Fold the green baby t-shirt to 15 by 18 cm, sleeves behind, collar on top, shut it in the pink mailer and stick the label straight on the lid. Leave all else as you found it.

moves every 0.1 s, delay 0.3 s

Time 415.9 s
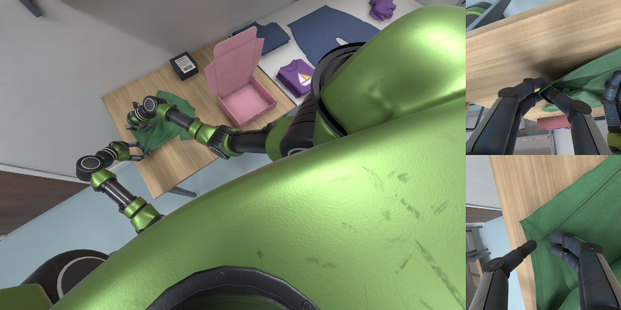C572 R379683347453588504581541543020t500481646i512518647m488518647e494635307 L394682314547584527471486595000t500505646i512496647m488498647e438652227

R499499500 L502499498
R497499500 L503499496
R495499500 L503499496
R493499501 L504499495
R492499501 L504499494
R492499501 L504499494
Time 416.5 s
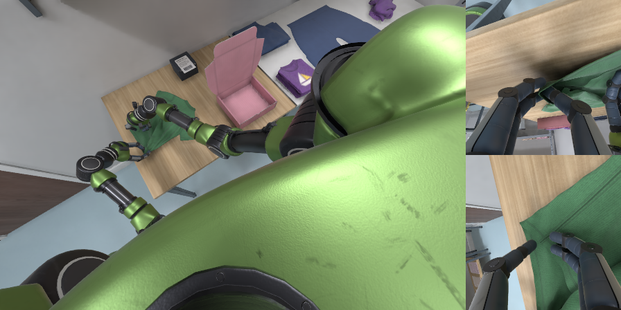C572 R378683347453588504581541543020t500481646i512518647m488518647e493635308 L395682314547584527471486595000t500505646i512496647m488498647e438652226

R492499501 L504499494
R492499502 L505500494
R491499503 L505500493
R492499503 L505499493
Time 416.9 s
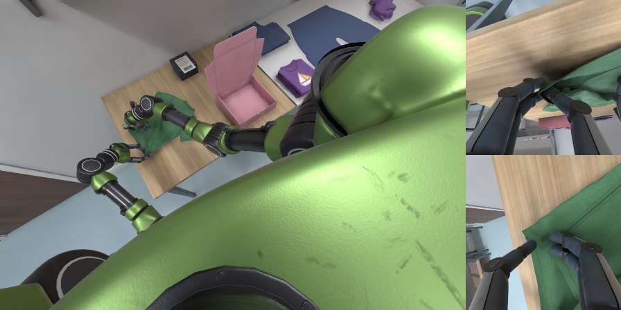C572 R376683348453588504581541543020t500481646i512518647m488518647e490633309 L395682312547584527471486595000t500505646i512496647m488498647e440652225

R492498503 L504499493
R493499503 L504499494
R492498503 L505499494
R492498504 L505499494
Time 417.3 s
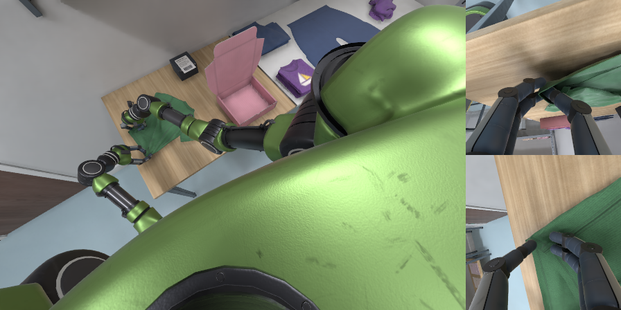C572 R372683348453588504581541543020t500481646i512518647m488518647e486629311 L397682310547584527471486595000t500505646i512496647m488498647e441653223

R492499504 L505499493
R493499504 L505499493
R493499504 L505499494
R493499505 L505500494
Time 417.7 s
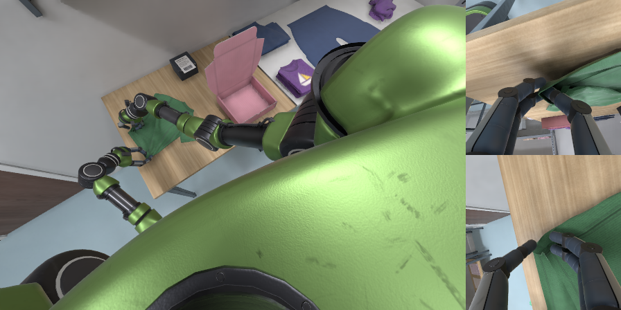C572 R369683350453588504581541543020t500481646i512518647m488518647e483625312 L398682307547584527471486595000t500505646i512496647m488498647e443653222

R492498505 L504500494
R494499504 L504500494
R495498503 L503499495
R497498502 L503499496
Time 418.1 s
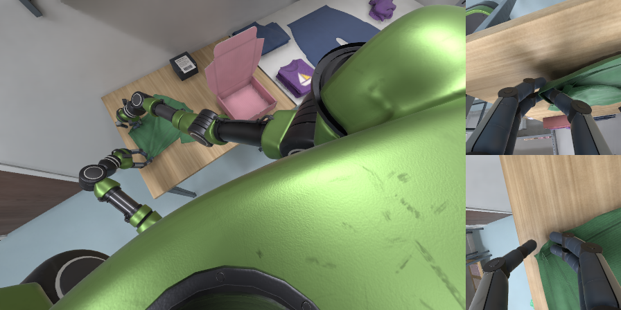C572 R365683352453588504581541543020t500481646i512518647m488518647e479620315 L399682305547584527471486595000t500505646i512496647m488498647e445653220

R498498502 L503499497
hold
hold
hold
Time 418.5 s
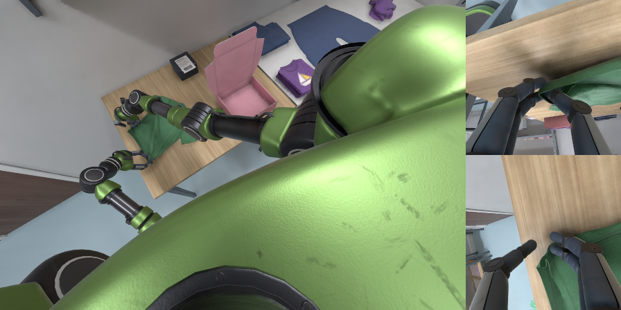C572 R363684353453588504581541543020t500481646i512518647m488518647e475615317 L400682304547584527471486595000t500505646i512496647m488498647e446653219

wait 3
R502498499
hold
R503498499
hold
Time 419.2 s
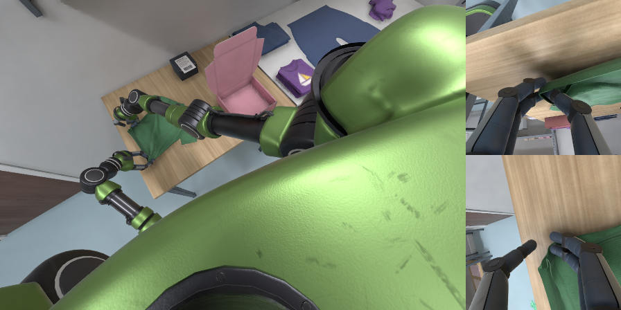C572 R362683353453588504581541543020t500481646i512518647m488518647e474613318 L401682303547584527471486595000t500505646i512496647m488498647e447653219

Rm500500499
hold
R502498499t500496500i500504500m500504500
R503494499t500495500i500505500m500507500
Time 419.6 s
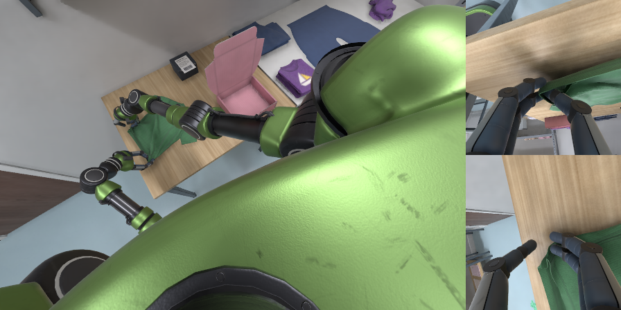C572 R363683353453588504581541543020t500481646i512518647m488518646e474614317 L401682303547584527471486595000t500505646i512496647m488498647e447653219

R505489499m500507500
R508483499m500506500
R510478499t500499500m500502500
R514475497501498499500i500501500m500499501
R517474496502496497500
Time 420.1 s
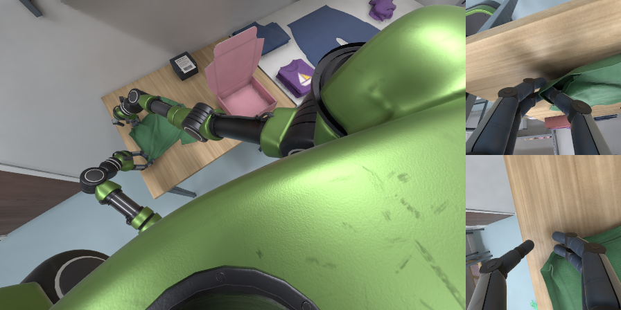C572 R363681353453588504581541543030t500476646i512522647m488524646e476616317 L401682303547584527471486595000t500505646i512496647m488498647e447653219

R521475494504493495500m500498500
R523476493506491493500
R525478492507489492500
R526479491507489492500
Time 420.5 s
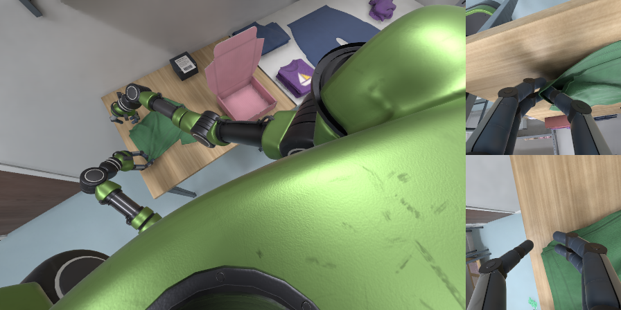C572 R367674353454589505580539545031t500476646i512523647m488525647e481623314 L401682303547584527471486595000t500505646i512496647m488498647e446653219

R529481489506488492500
R531482488506488492500
R533484486507488492500
R535485485507489492500
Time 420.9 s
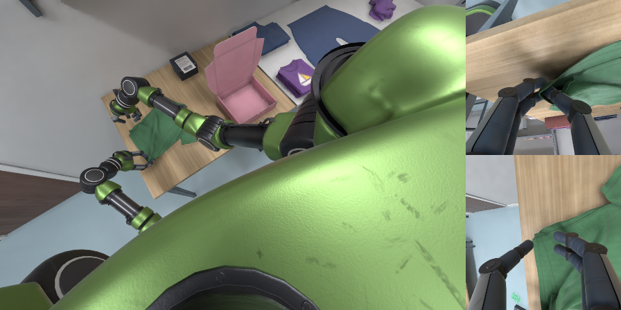C572 R377665350462592507576527559031t500476646i512524647m488524646e485627312 L401682303547584527471486595000t500505646i512496647m488498647e446653219

R537488483507489491500
R538490482506488491500
R536493483506489492500
R532495485505491493500
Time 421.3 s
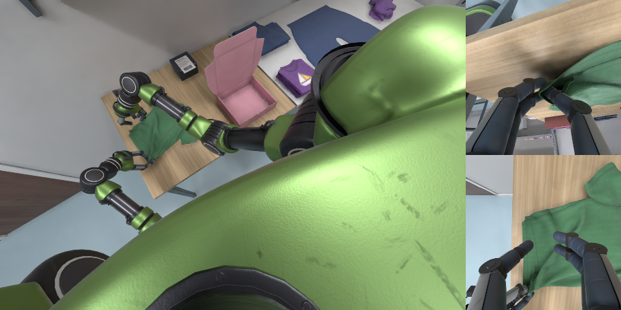C572 R387660346468594510570516569031t500476646i512524647m488524646e489632310 L401682303547584527471486595000t500505646i512496647m488498647e446653219

R525497488504493495500
R519498490502495496500
R512500494
hold
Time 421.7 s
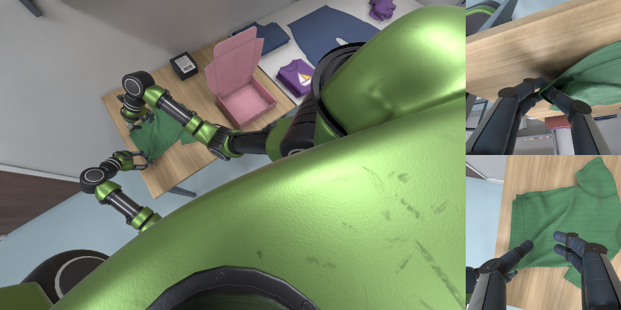C572 R401657340477596514561503579031t500476646i512524647m488524646e494636306 L401682303547584527471486595000t500505646i512496647m488498647e446653219

hold
hold
hold
hold
hold
